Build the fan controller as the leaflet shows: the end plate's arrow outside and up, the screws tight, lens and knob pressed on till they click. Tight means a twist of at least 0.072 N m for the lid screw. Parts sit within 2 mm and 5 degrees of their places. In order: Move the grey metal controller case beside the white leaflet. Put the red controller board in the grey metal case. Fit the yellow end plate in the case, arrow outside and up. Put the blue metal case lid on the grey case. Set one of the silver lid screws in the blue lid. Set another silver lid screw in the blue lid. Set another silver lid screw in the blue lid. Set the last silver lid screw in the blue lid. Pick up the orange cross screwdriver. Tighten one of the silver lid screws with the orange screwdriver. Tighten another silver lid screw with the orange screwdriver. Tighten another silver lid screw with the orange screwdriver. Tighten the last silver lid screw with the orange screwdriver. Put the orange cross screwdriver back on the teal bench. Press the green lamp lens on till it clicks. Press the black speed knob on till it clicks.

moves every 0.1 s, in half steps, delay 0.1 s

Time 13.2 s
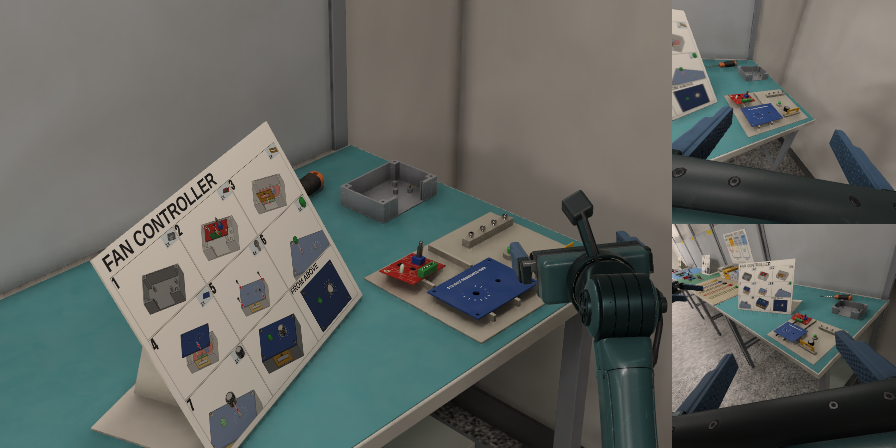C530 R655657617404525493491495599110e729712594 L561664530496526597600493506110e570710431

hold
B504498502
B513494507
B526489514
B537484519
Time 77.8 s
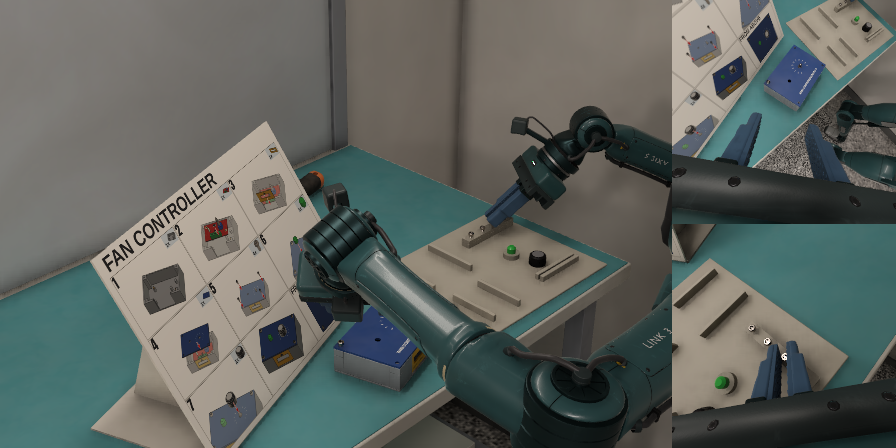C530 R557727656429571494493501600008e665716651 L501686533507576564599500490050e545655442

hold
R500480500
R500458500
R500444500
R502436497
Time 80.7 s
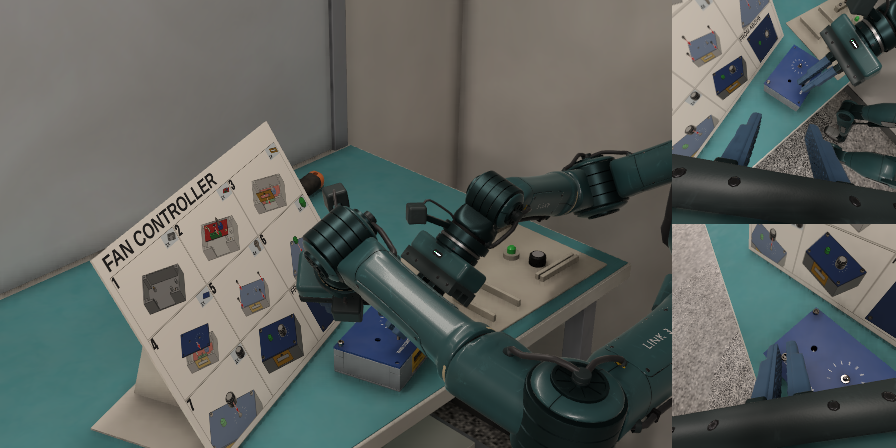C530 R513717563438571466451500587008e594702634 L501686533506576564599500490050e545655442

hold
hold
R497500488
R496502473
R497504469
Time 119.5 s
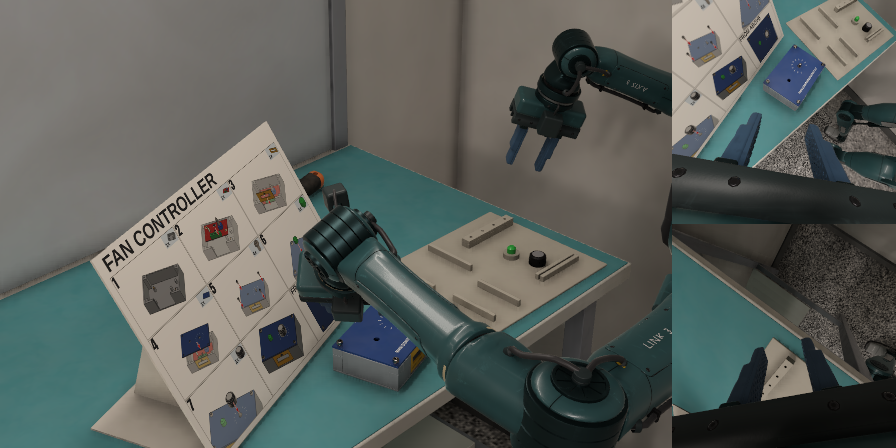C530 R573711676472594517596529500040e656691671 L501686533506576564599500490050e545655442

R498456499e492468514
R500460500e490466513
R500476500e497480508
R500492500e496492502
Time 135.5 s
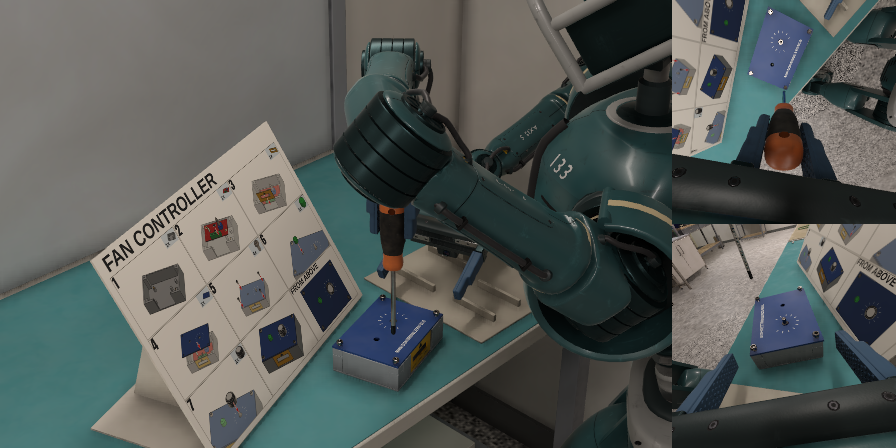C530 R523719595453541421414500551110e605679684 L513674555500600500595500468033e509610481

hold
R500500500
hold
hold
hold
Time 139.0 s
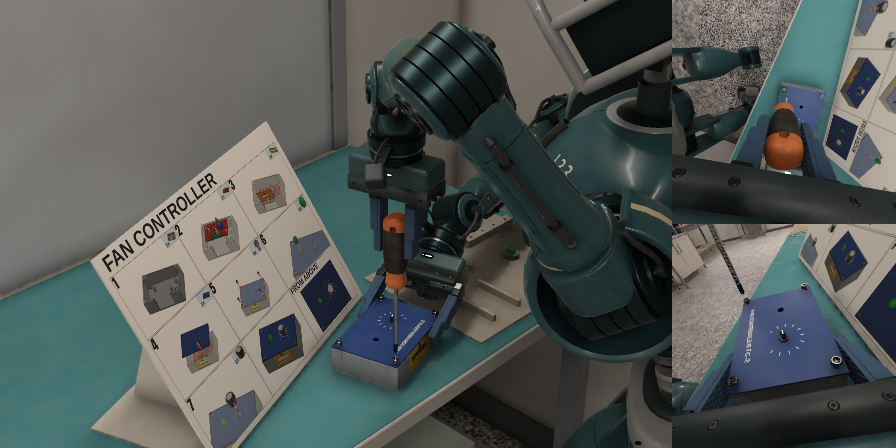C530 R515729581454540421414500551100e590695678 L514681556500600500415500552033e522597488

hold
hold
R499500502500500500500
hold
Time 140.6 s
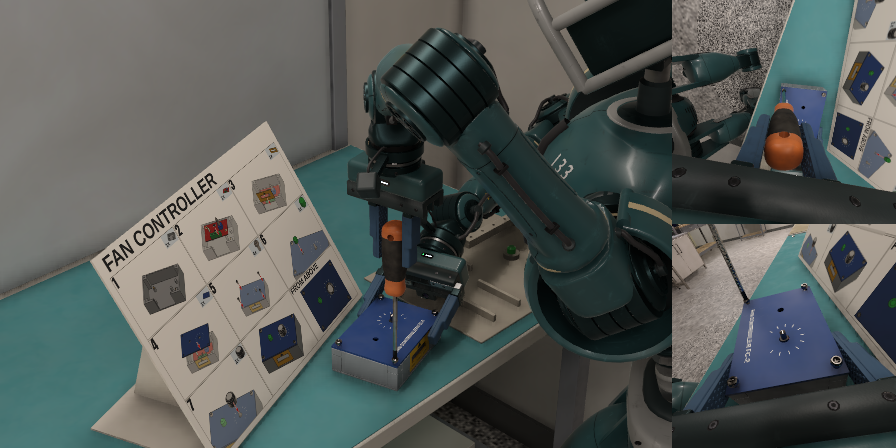C530 R515729581454540421414500551100e590695678 L513683556500600500424500565033e519599488

L497508500501616498500
L499508502500618500500e466538491
L499508502501618498500e471536492
L500506500501618498500e471538492
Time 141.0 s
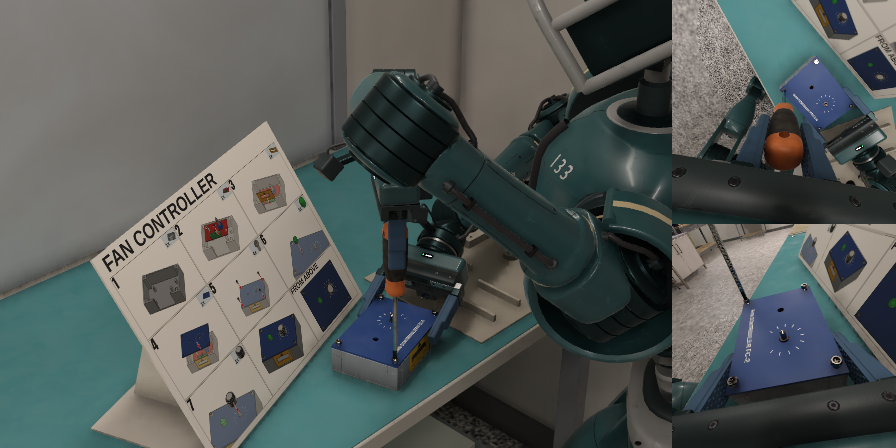C530 R515729581454540421414500551100e590695678 L513684556500600500501500600033e511608485

L500506500501618498500
L500504500501618498500
L499504502502616497500e477536494
L499504502502616497500
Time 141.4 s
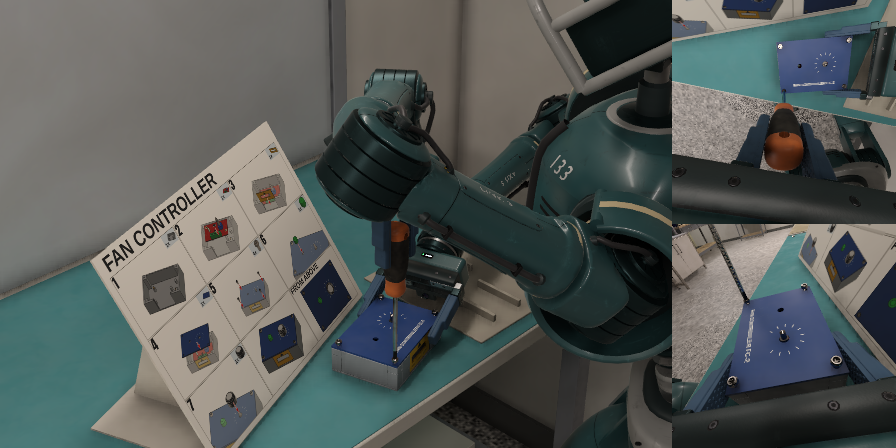C530 R515729581454540421414500551100e590695678 L513684556500600499579501561033e504616483

L500504500502618497500
L500504500502618497500e481534495
L500504500502618497500
L502504501501618498500
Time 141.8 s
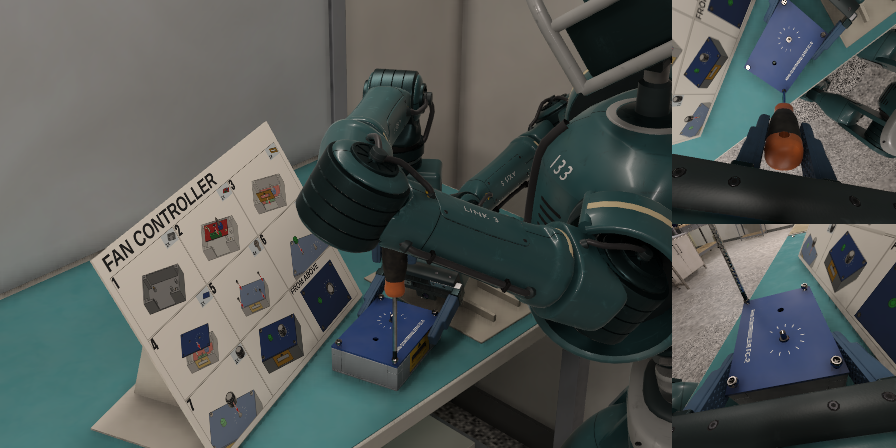C530 R515729581454540421414500551100e590695678 L513684556500600499597500477033e500623483

L500504500501616498500e484532500
L499504502502616497500
L499504502502618497500e487530500
L500504500502618497500
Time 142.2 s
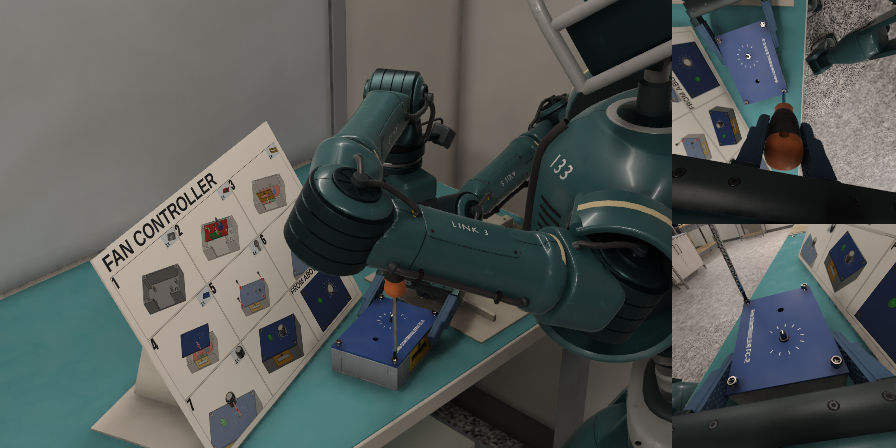C530 R515729581454540421414500551100e590695678 L513684556500600499543500410033e496630483

L500504500502618497500
L500504500501618498500e490528503
L500504503501618498500
L499504502501616498500
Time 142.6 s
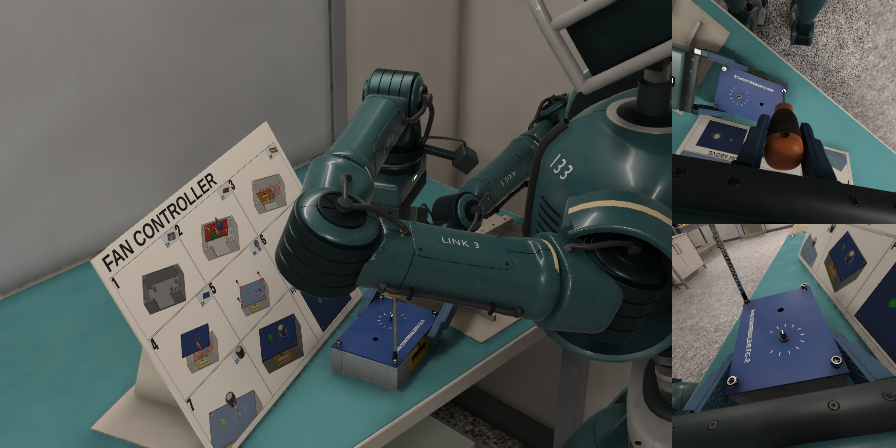C530 R515729581454540421414500551100e590695678 L513684556500600499456499410033e494636484

L500504500502608497500e493526502
L500504500501568498500
hold
L500504500501504498500
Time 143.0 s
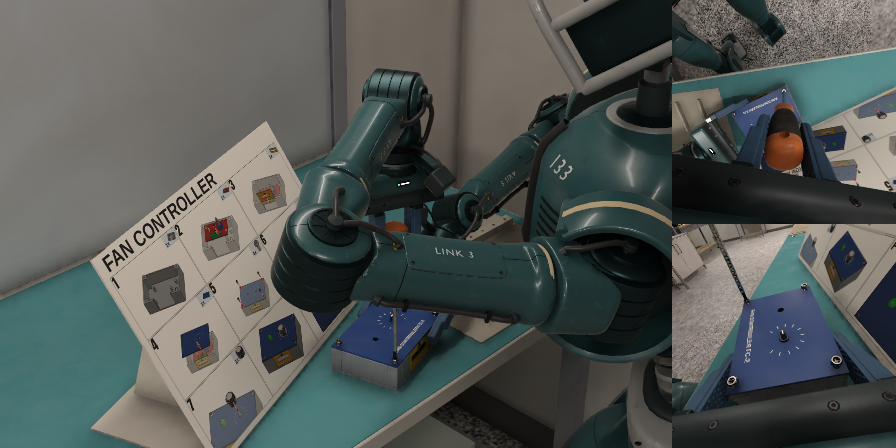C530 R515729581454540421414500551100e590695678 L513684556500600499407500463033e493641485

hold
hold
L502498501
L502492501500492500500
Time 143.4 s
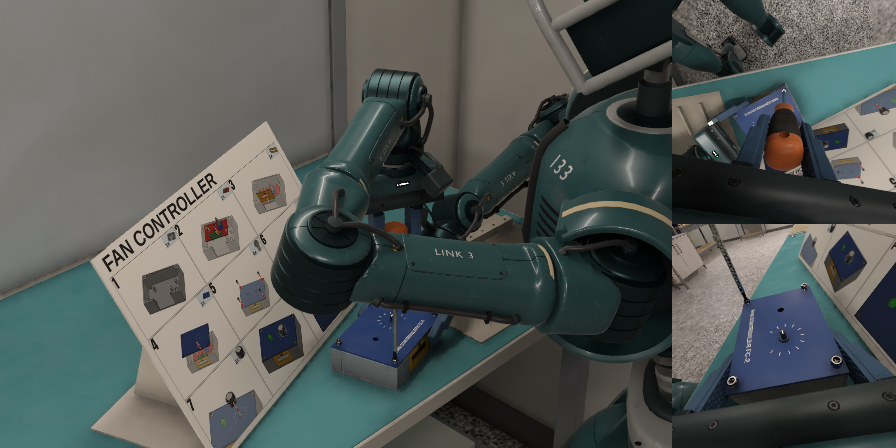C530 R515729581454540421414500551100e590695678 L513684556500600500407500464033e493641485

L500492503500452500500
L499496502502406501500
L500498500500386503500e510470490
L501500498499386502500
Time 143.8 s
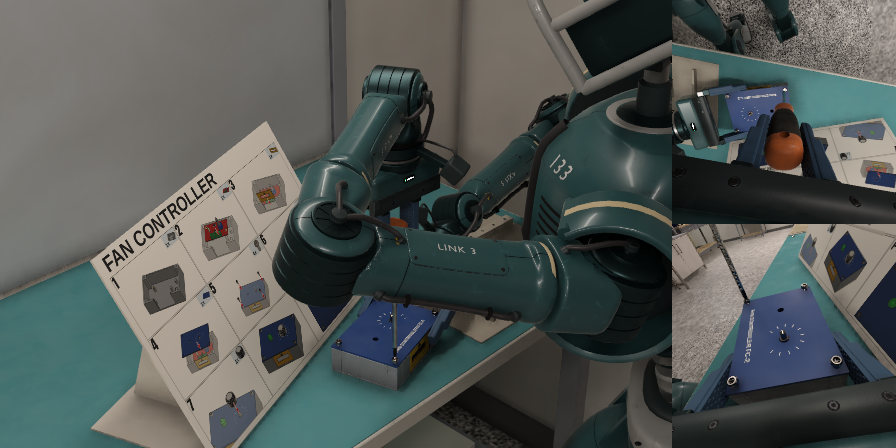C530 R515729581454540421414500551100e590695678 L513683556500600500434500425033e493639485

L500500500500386500500e511472493
L499500502500384500500
L498498499499382502500e514468496
L498500499499384502500
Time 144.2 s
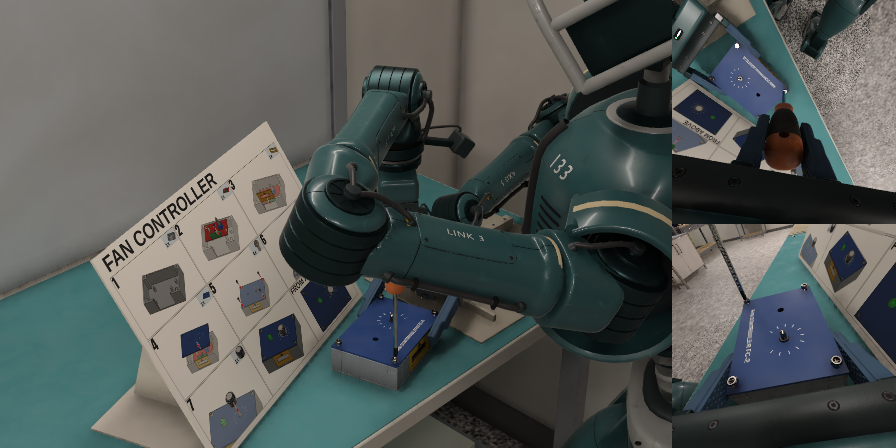C530 R515729581454540421414500551100e590695678 L513683556500600500517500401033e496632484

L500500500502384501500
L500500500500384503500e515468497
L500498500499384502500
L500498500499384502500e518466499
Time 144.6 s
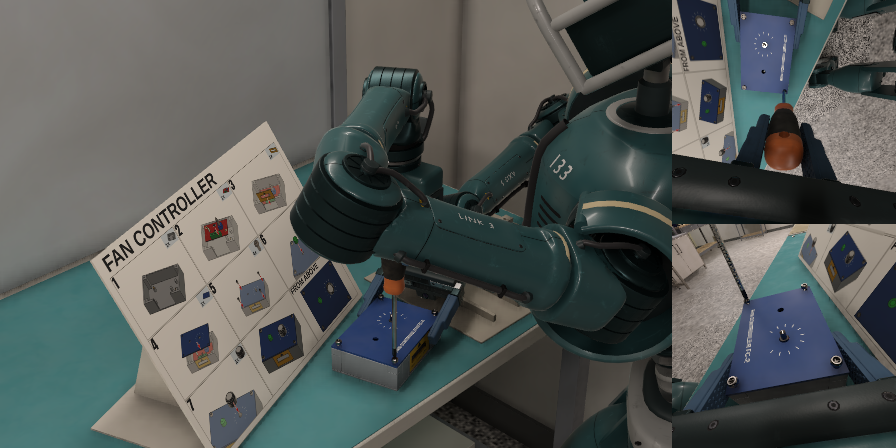C530 R515729581454540421414500551100e590695678 L513683556500600500587500451033e499625483

L500500500499384502500
L500500500499384502500
L500500500500384503500e523464500
L500498500500384503500
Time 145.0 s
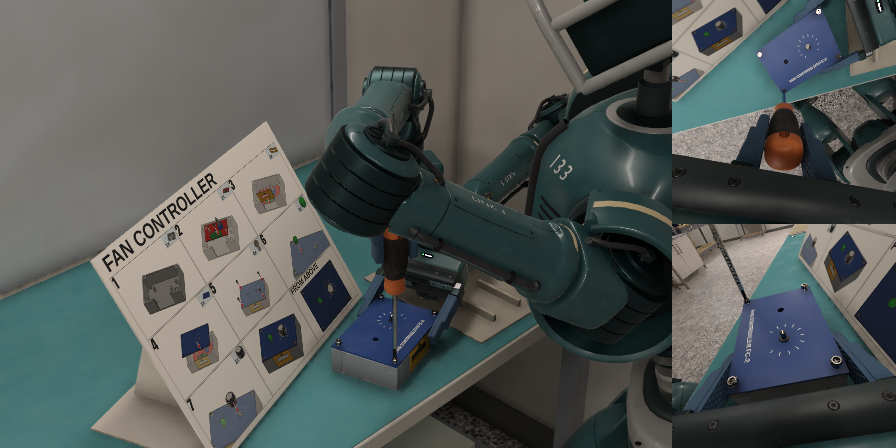C530 R515729581454540421414500551100e590695678 L513683556500600500592500538033e503619483

L498498499499384502500e527462504
L498500499499384502500
L500500500500384503500
L501500498500384503500e534462509
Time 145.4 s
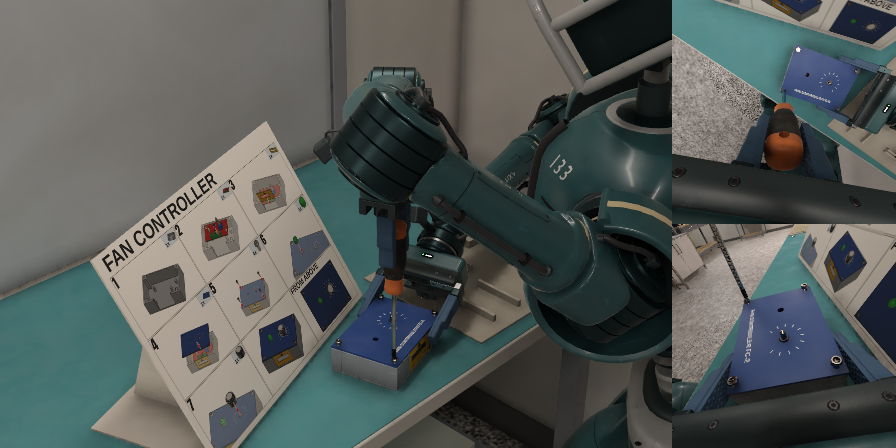C530 R515729581454540421414500551100e590695678 L513683556500600500528500596033e509610484

L501500498499384502500
L500500500500392500500
L498504499500434500500
L498510499500486500500
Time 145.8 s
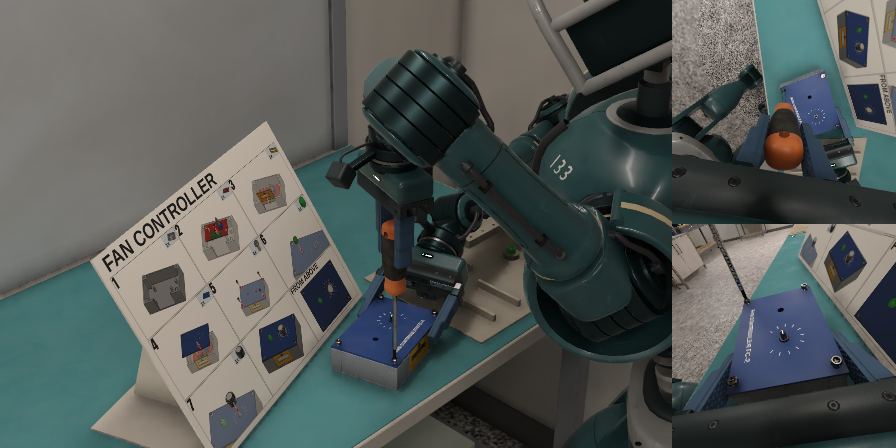C530 R515729581454540421414500551100e590695678 L513683556500600500449500586033e516602486

L500508500500546500500
L500506500500594500500e472528493
L500506500501616498500
L500506500501618498500
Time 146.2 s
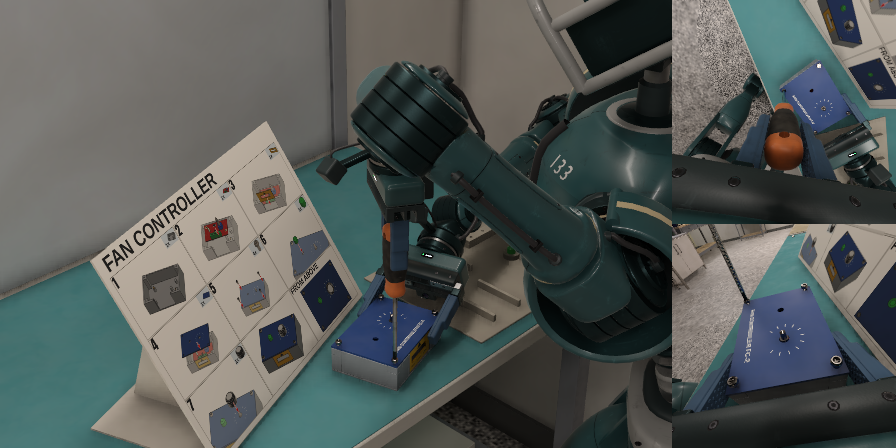C530 R515729581454540421414500551100e590695678 L513684556500600500490500600033e513605486

L499506502501618498500e469538491
L499504502501620498500
L500504500501620498500
L500504500502618497500e475538493
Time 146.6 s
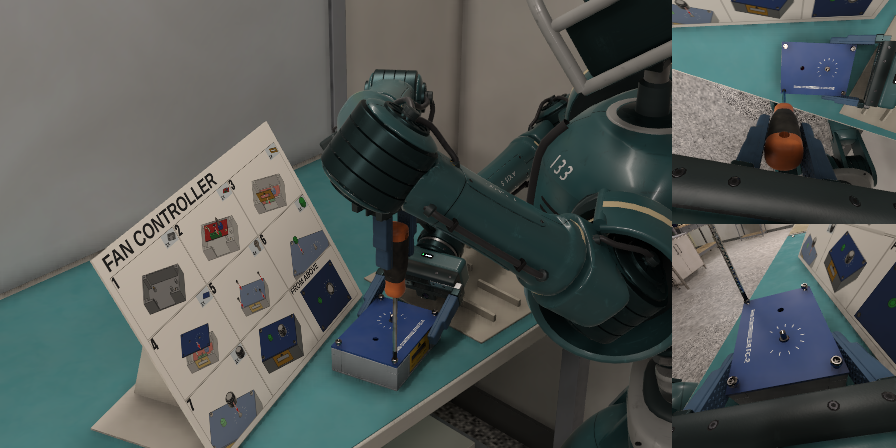C530 R515729581453540421414500551100e590695678 L513684556500600499572501570033e507613484

L500504500502618497500
L499504502502620497500
L499504502502620497500e480536497
L500504500502618497500
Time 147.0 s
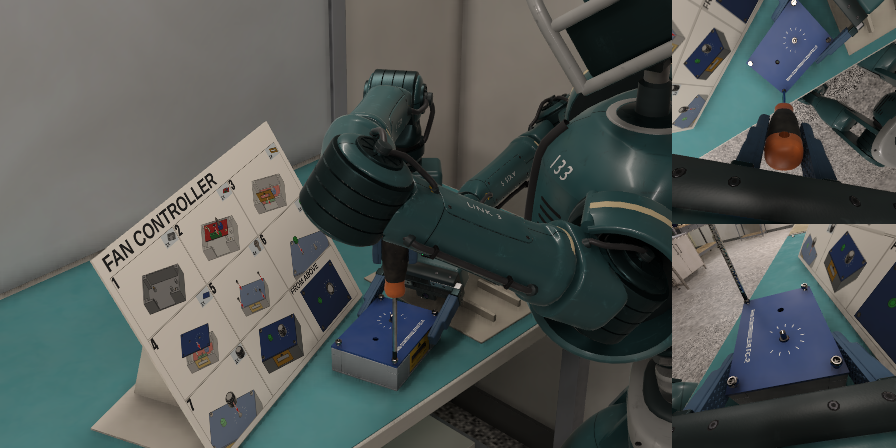C530 R515729581453540421414500551100e590695678 L513684556500600499599500487033e501621483

L502504501501618498500
L502504501501618498500e483532499
L500504500502618497500
L500504500502620497500e486534499
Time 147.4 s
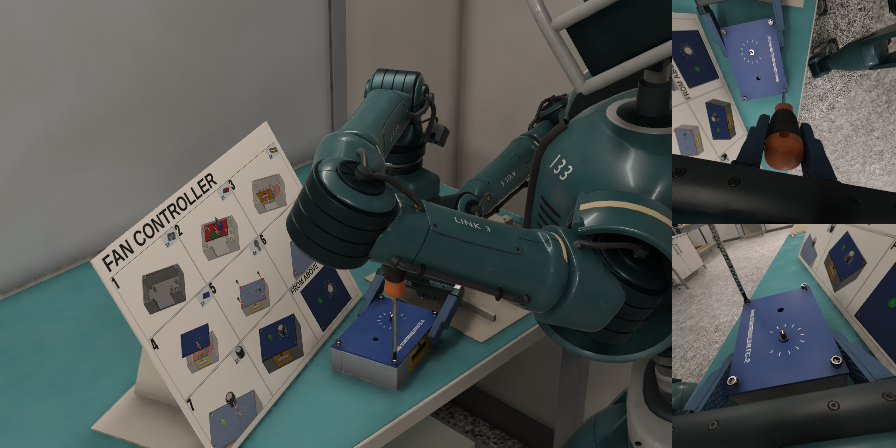C530 R515729581453540421414500551100e590695678 L513684556499600499553500415033e498627484

L499504502502618497500
L499504502501618496500e489530501
L499504502502618497500
L500504500501618498500
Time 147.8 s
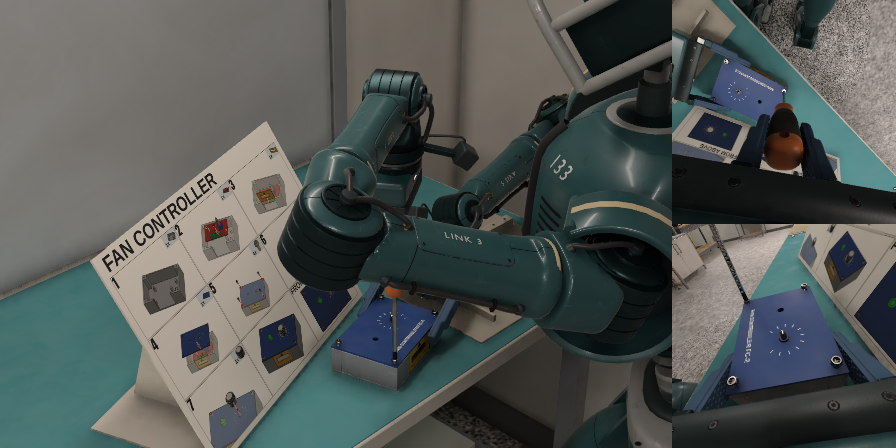C530 R515729581453540421414500551100e590695678 L513684556500600499467499406033e495634484

L500504500501620498500e489530501
L500504500501610498500
L500504500501568498500
L499504502501526498500
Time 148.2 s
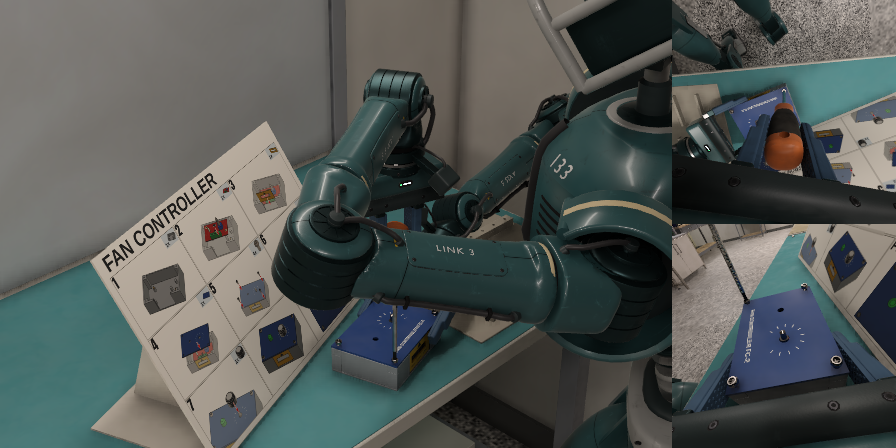C530 R515729581453540421414500551100e590695678 L513684556499600499409499460033e493640485

hold
hold
L500498500
L500492500501492498500
L500492500500452500500e507480495
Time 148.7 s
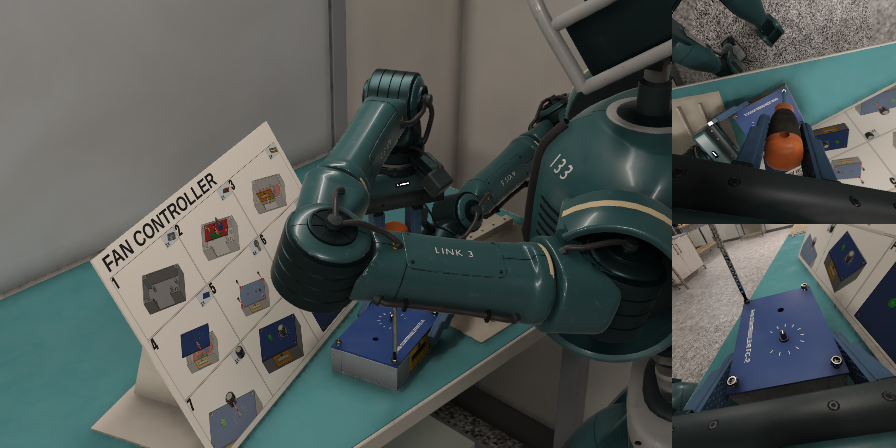C530 R515729581453540421414500551100e590695678 L513684556500600499407500464033e493641485

L500496500500408503500
L500498500500388503500
L500500500500384500500e509474495
L499500502500382500500
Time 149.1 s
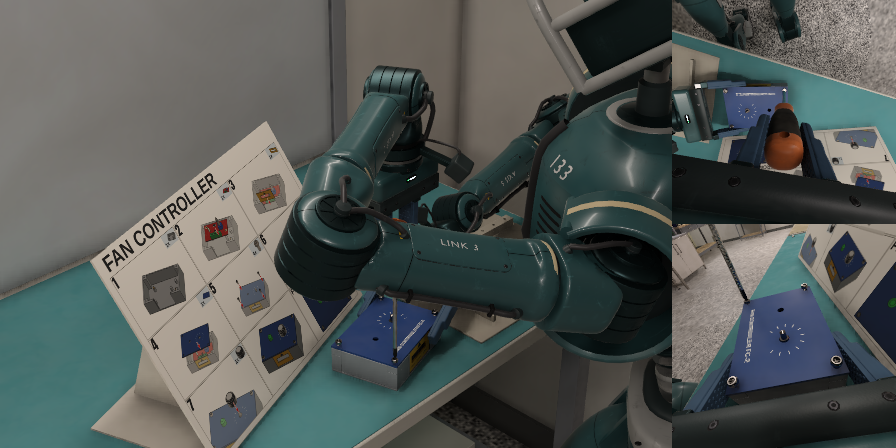C530 R515729581453540421414500551100e590695678 L513683556500600500442500418033e494636484

L500500500499384502500
L500500500499384502500e514468496
L500500500500384503500
L500498500500384503500
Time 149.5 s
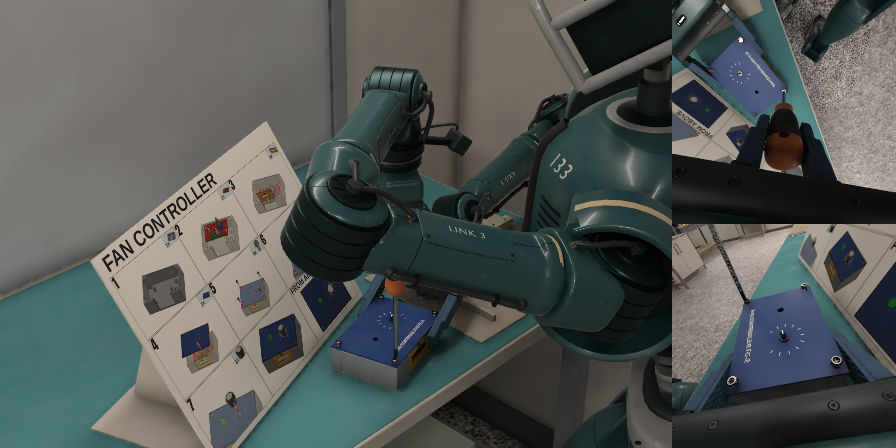C530 R515729581454540421414500551100e590695678 L513683556500600500528500404033e497630483

L498498499500384500500e517470498
L498500499500384500500
L500500500499384502500
L500500500499384502500e522464502
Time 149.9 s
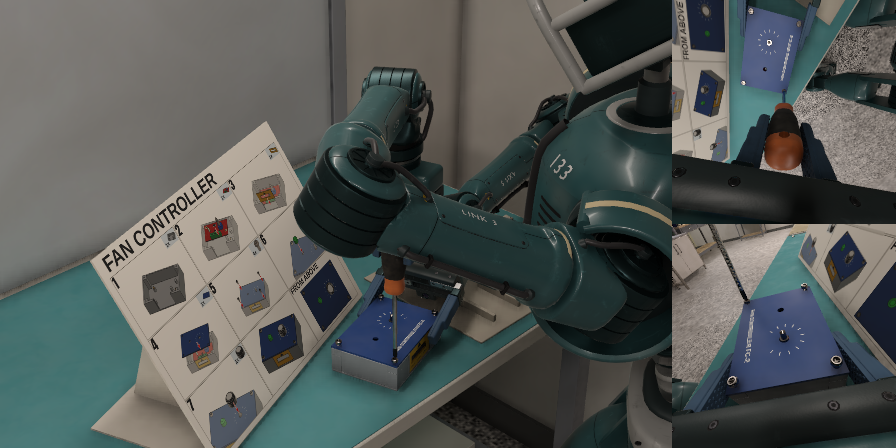C530 R515729581454540421414500551100e590695678 L513683556500600500592500462033e500623482

L500500500500384503500
L500498500499384502500
L498498499499386502500e523464506
L498500499499384502500
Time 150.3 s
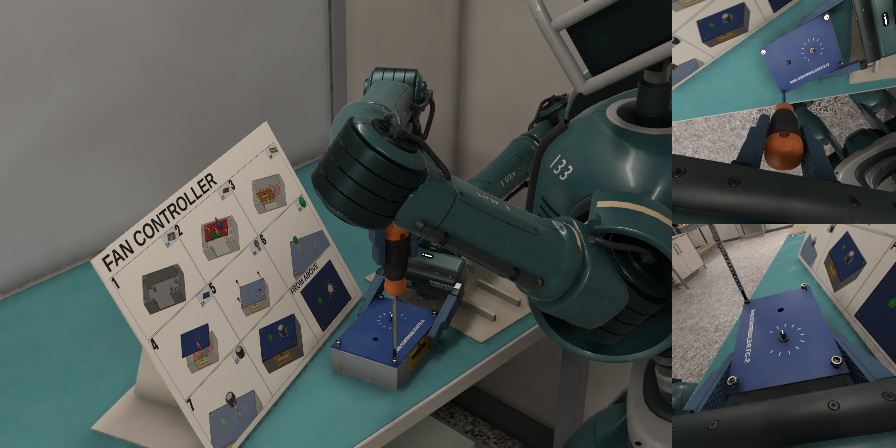C530 R515729581453540421414500551100e590695678 L513683556500600500588500548033e505616483

L500500500499384502500
L500500500499384502500e534462509
L500500500499384502500
L501498498499384502500
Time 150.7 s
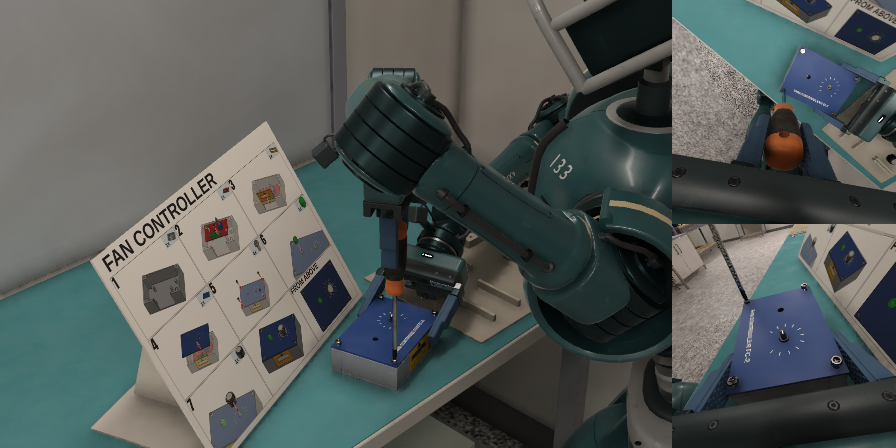C530 R515729581454540421414500551100e590695678 L513683556500600500517500599033e511607484

L500500497499392502500
L498506499499434502500
L500510500499486502500
L500508500500548500500
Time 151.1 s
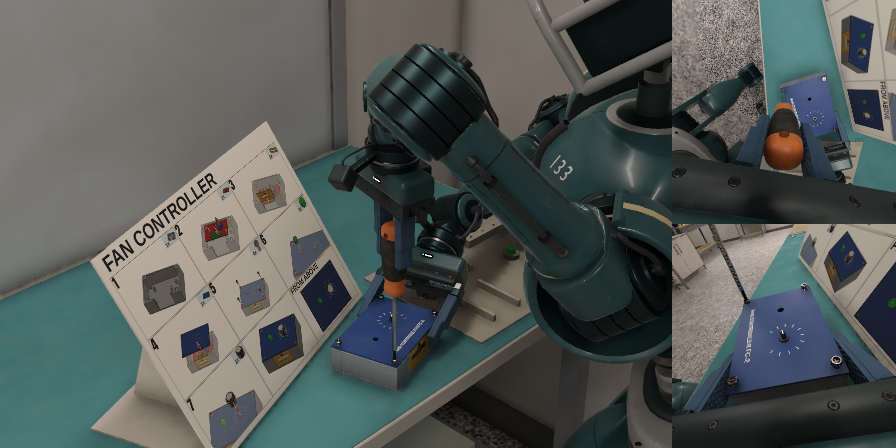C530 R515729581454540421414500551100e590695678 L513683556500600500447500585033e517601487

L500506500500596500500e469528491
L498506499501614498500
L498506499501618498500
L500506500501618498500e469540491
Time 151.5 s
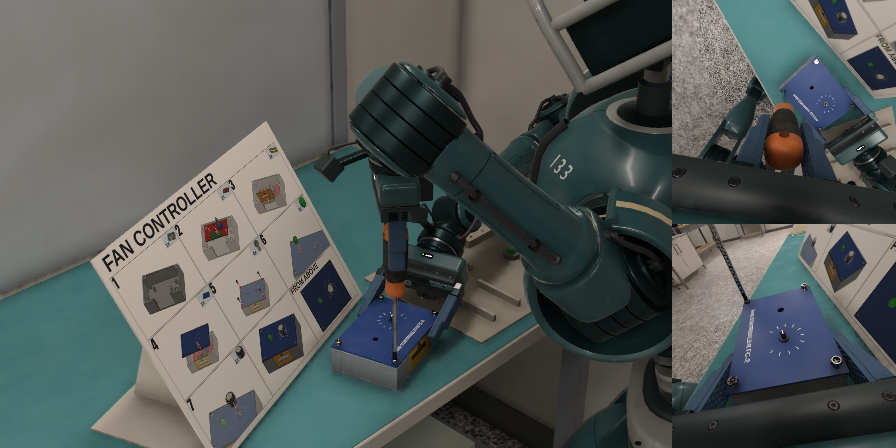C530 R515729581453540421414500551100e590695678 L513684556500600500502500600033e512606485

L499506502501618498500
L499506502501618498500
L500506500501620498500e474536494
L500504500502620497500
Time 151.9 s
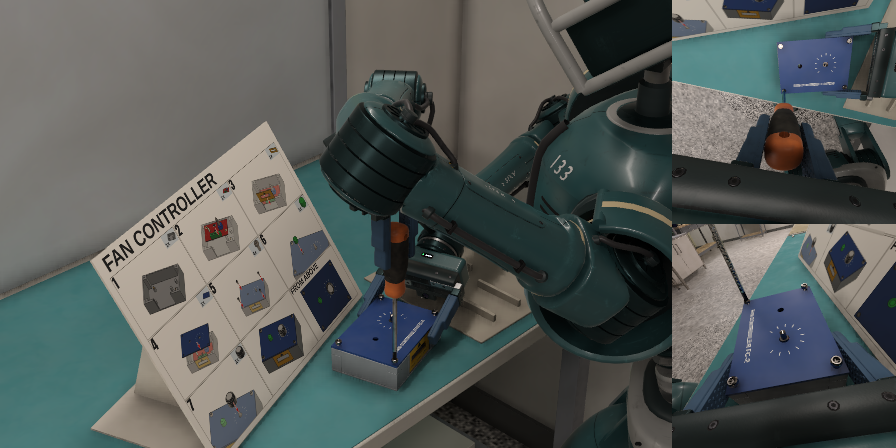C530 R515729581453540421414500551100e590695678 L513684556500600499579501562033e505615484

L500504500502618497500
L499504502502618497500e480536497
L500504500501618498500
L500504500501618498500
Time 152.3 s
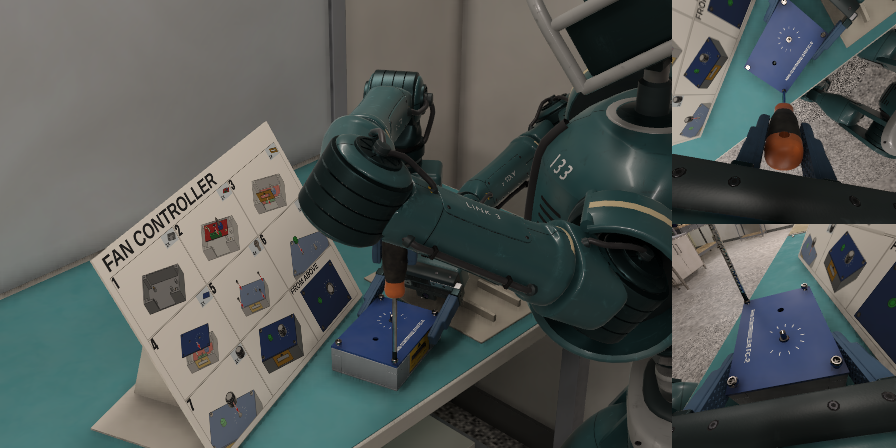C530 R515729581453540421414500551100e590695678 L513684556500600500597500477033e501622483

L500504500502618497500e484534498
L499504502501620496500
L499504502501620498500
L500504500502618497500e489530501
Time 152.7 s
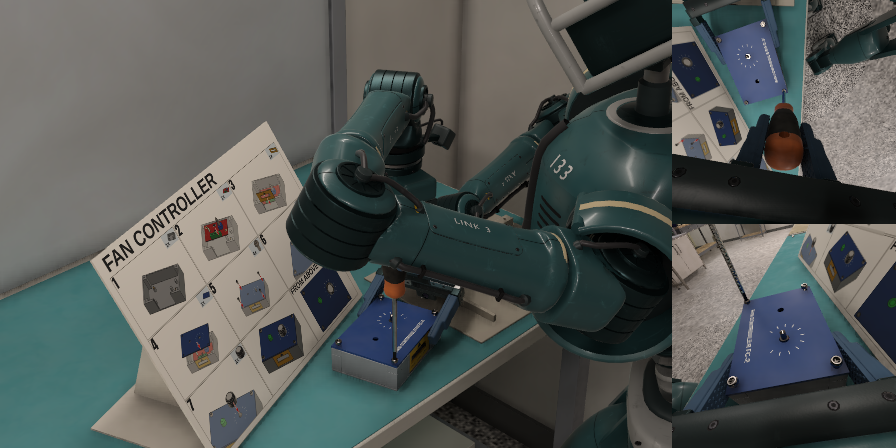C530 R515729581453540421414500551100e590695678 L513684556500600499543500410033e497629483

L500504500502618497500
L500504500501618498500
L500504500501618498500e489530504
L499504502501620496500
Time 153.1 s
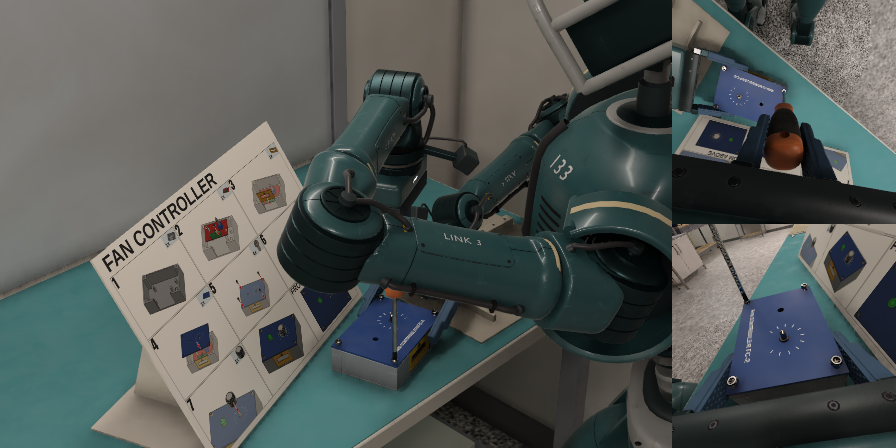C530 R515729581453540421414500551100e590695678 L513684556499600499456499410033e495635484

L499504502500610497500
L500504500501568498500e496516499
hold
L500504500501506498500
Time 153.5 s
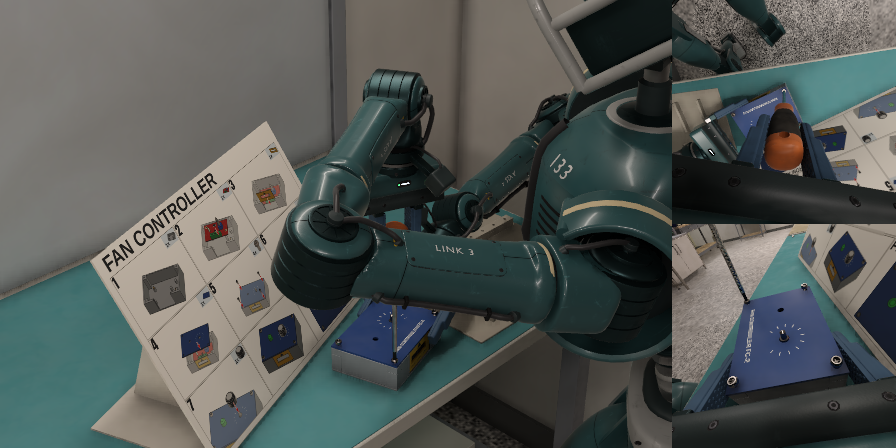C530 R515729581453540421414500551100e590695678 L513684556500600499407499462033e493640485

hold
hold
L500498500
L500492500500492500500
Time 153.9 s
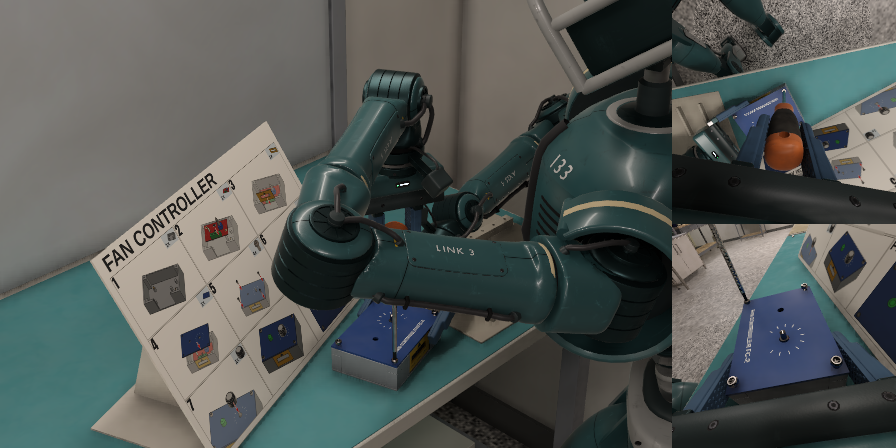C530 R515729581453540421414500551100e590695678 L513684556500600499407500464033e493640485

L500492500500450500500
L500496500502408501500
L500500500502388501500e511472493
L500500500500384500500
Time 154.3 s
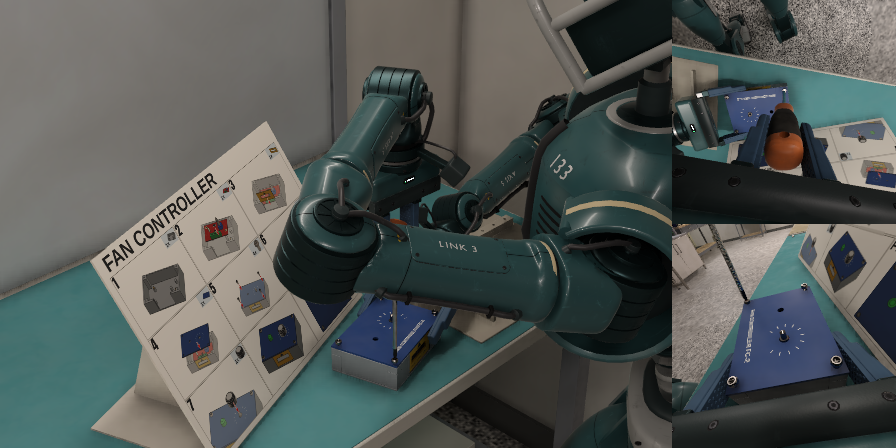C530 R515729581453540421414500551100e590695678 L513683556500600500434500425033e494637484

L500498500499384502500e512470497
L500500500499384502500
L500500500499384502500e514470496
L499500502502384501500
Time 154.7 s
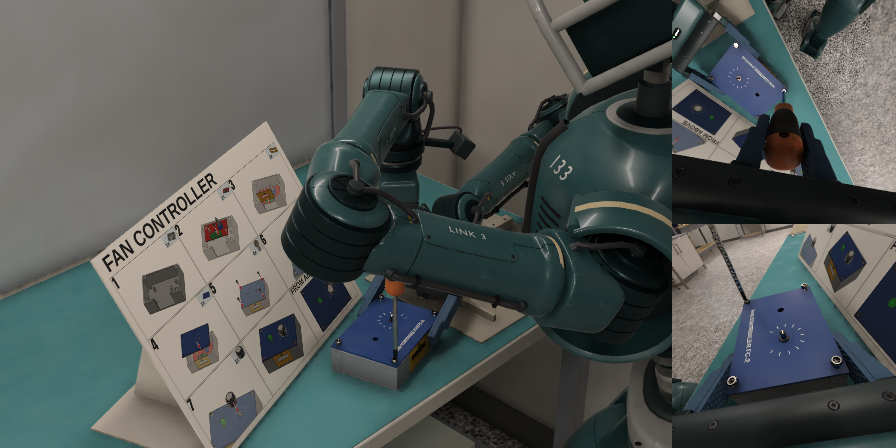C530 R515729581453540421414500551100e590695678 L513683556500600500517500401033e496631483

L499498502500384503500
L500498500499384502500e517466498
L500500500500384500500
L498500499500384503500
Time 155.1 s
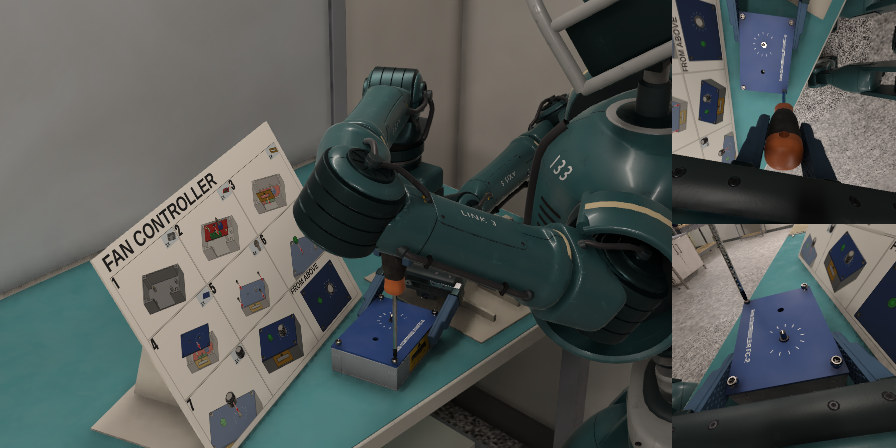C530 R515729581453540421414500551100e590695678 L513683556500600500587500451033e500624483

L498500499499384502500e520464501
L500500500499384502500
L500498500499384502500
L501500498499384502500e526464503
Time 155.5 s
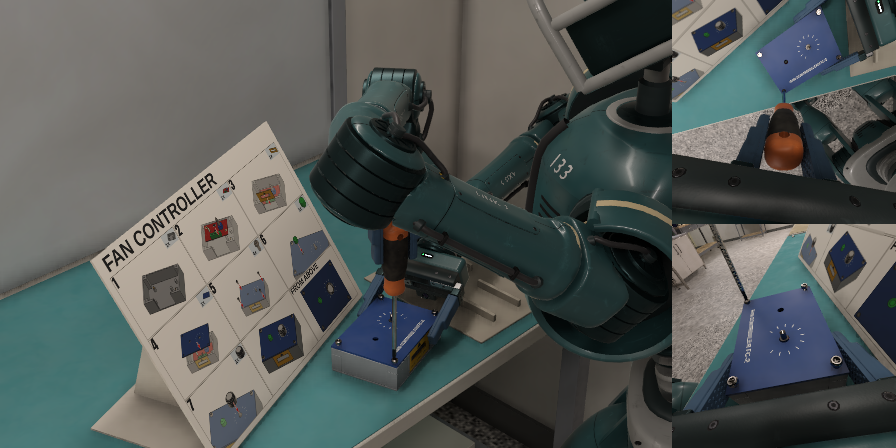C530 R515729581453540421414500551100e590695678 L513683556500600500593500538033e504617483

L500500500500384503500
L500498500500384503500
L500498500499384502500e531462509
L500500497499384502500
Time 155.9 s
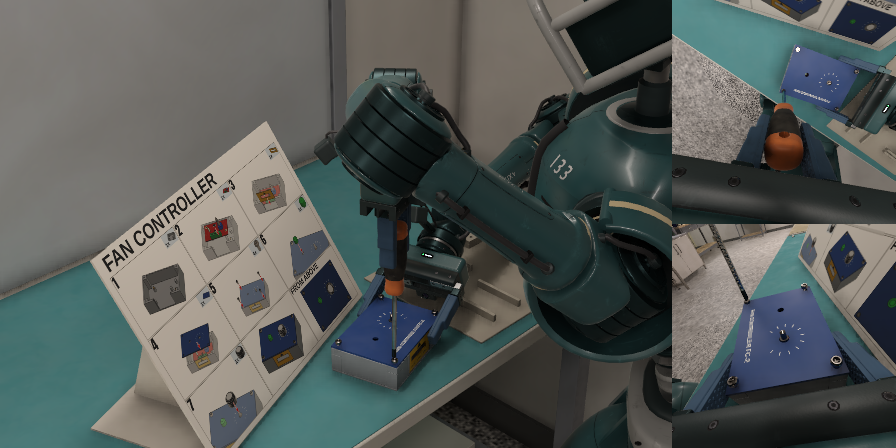C530 R515729581453540421414500551100e590695678 L513683556500600500528500596033e510609484

L500500497499384502500e538460513
L500500500499394502500
L500506500499434502500
L500510500500486500500
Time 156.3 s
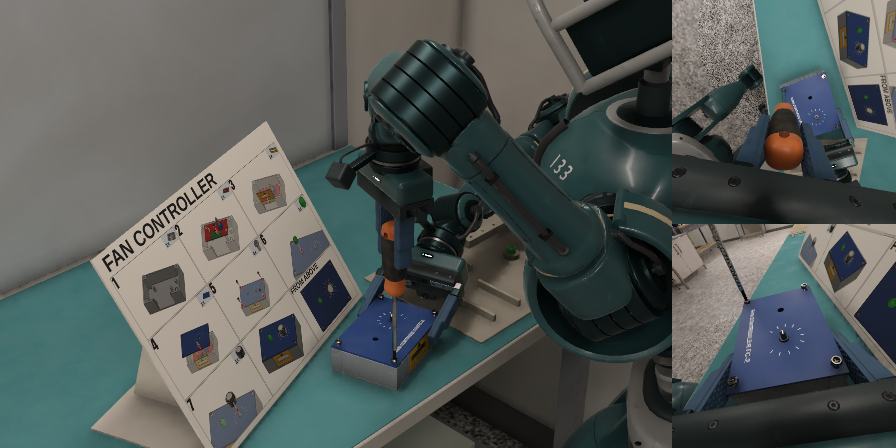C530 R515729581453540421414500551100e590695678 L513683556500600500450500586033e518600487

L498508499501546498500
L500506500500594500500
L500506500501614498500
L498506499501618498500e466538488
